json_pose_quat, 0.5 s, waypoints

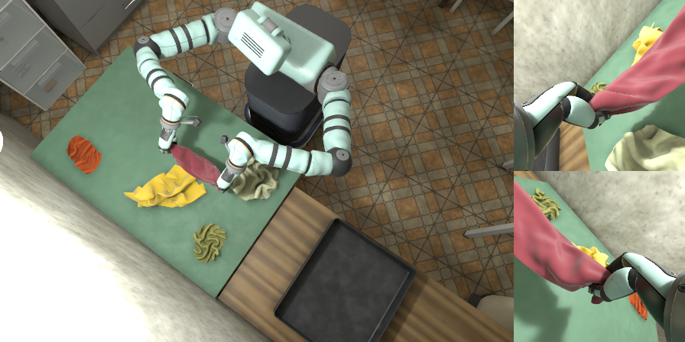R 656 -116 132, 0 0 -100, 100 0 0, 0, tips 13 33 104, 14 46 105, 3 43 105. L 655 113 131, 1 0 -100, -100 0 -1, 0, tips 16 -36 103, 19 -47 106, 5 -40 103. Base. Camera 785 341 1245, -20 -15 -97, -57 82 -1
{"right": {"position": [0.656, -0.116, 0.132], "rotation": [0.001, 0.708, 0.707, 0.002], "gripper": 0.000, "thumb": [0.013, 0.033, 0.104], "index": [0.014, 0.046, 0.105], "middle": [0.003, 0.043, 0.105]}, "left": {"position": [0.655, 0.113, 0.131], "rotation": [0.001, -0.708, 0.707, -0.003], "gripper": 0.000, "thumb": [0.016, -0.036, 0.103], "index": [0.019, -0.047, 0.106], "middle": [0.005, -0.040, 0.103]}, "base": [0.000, 0.000, 0.000]}

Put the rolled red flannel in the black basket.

{"right": {"rotation": [0.002, 0.710, 0.704, 0.000], "thumb": [0.016, 0.055, 0.094], "index": [0.017, 0.032, 0.099], "middle": [0.004, 0.036, 0.100]}, "left": {"position": [0.655, 0.112, 0.131], "thumb": [0.016, -0.055, 0.094], "index": [0.016, -0.030, 0.098], "middle": [0.004, -0.037, 0.101]}, "base": [0.000, 0.009, 0.000]}
